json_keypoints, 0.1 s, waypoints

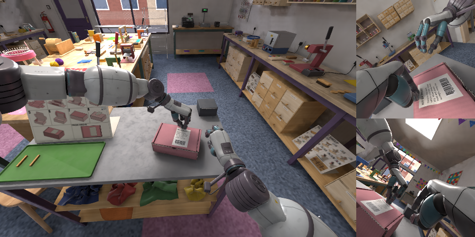R 572 -141 142, 72 7 -69, 68 7 73, 12, tips 21 42 153, 30 74 155, 6 74 155. L 701 -30 94, 0 -14 -99, 5 99 -14, 0, tips 19 -52 152, 25 -64 155, 9 -56 78. Base. Head 0 42. Camera 196 0 603, 74 0 -67, 0 -100 0
{"right": {"points": [484.9, -149.9, 224.5, 560.7, -142.1, 130.5, 582.3, -139.9, 153.4], "thumb": [20.7, 42.2, 153.1], "index": [29.8, 74.0, 154.8], "middle": [5.5, 74.3, 154.8]}, "left": {"points": [701.2, -12.7, 213.0, 701.2, -19.8, 92.8, 700.1, -39.5, 95.6], "thumb": [19.3, -52.5, 151.8], "index": [25.2, -64.1, 154.9], "middle": [8.8, -55.6, 78.3]}, "base": [0.0, 0.0, 0.000], "head": [0.000, 0.733]}

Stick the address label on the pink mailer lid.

{"right": {"points": [496.9, -199.7, 231.1, 567.8, -187.7, 133.8, 590.0, -184.3, 155.4], "thumb": [20.8, 42.2, 153.2], "index": [29.8, 73.5, 154.3], "middle": [5.6, 73.6, 154.8]}, "left": {"points": [702.5, -12.6, 203.0, 702.2, -19.9, 82.8, 701.1, -39.6, 85.7], "thumb": [25.5, -81.9, 138.5], "index": [31.8, -31.3, 138.5], "middle": [8.8, -55.6, 78.2]}, "base": [-0.1, 0.3, 0.001], "head": [-0.018, 0.730]}
